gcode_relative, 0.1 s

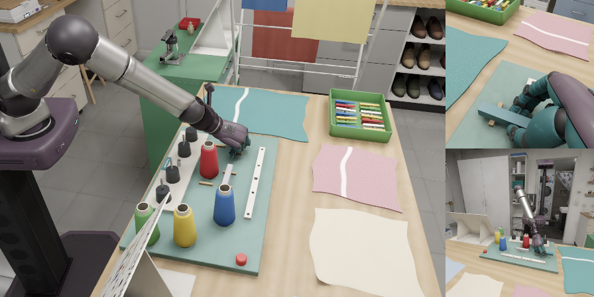R 661 76 920, 9 46 -88, 98 -19 0, 11, tips 15 32 124, 24 59 125, 6 58 125, -10 40 64, -21 39 58. Base. Camera 621 -857 1637, 0 78 -62, 100 1 1

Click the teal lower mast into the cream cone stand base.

G91 G1 X0.1 Y0.4 Z1.4 A0.0 B0.0 C0.0 S0.0
M100 (ring) 0.1 0.0 -2.2
M100 (little) 0.5 0.1 -1.8
